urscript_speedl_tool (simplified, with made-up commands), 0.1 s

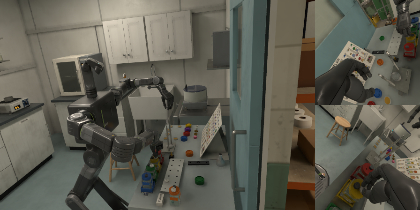R -92 751 1238, 0 100 0, 14 0 99, 1, tips 14 36 125, 24 53 126, 6 51 123, -10 41 59, -21 40 54. L 16 564 1594, 0 100 0, -60 0 80, 27, tips 15 -26 125, 24 -67 125, 6 -68 125, -10 -40 66, -21 -39 60. Base. Camera 867, -3 32 95, 99 10 0

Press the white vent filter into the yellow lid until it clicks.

right: speedl(in_tool([-0.013, 0.013, -0.078, 0.00, 0.00, 0.00]), a=5)
right: rq_move(255)
right: set_thumb([-0.010, -0.059, 0.010])
right: set_index([0.010, 0.031, 0.011])
right: set_middle([0.000, 0.020, 0.000])
right: set_ring([0.001, 0.004, 0.023])
right: set_little([-0.004, 0.001, 0.014])
left: speedl(in_tool([-0.008, -0.001, 0.004, 0.00, 0.00, 0.00]), a=5)
left: rq_move(183)
left: set_thumb([0.000, 0.000, 0.000])
left: set_index([0.000, 0.000, 0.000])
left: set_middle([0.000, 0.000, 0.000])
left: set_ring([0.000, 0.000, 0.000])
left: set_little([0.000, 0.000, 0.000])
set_base([0.000, 0.000, 0.00])
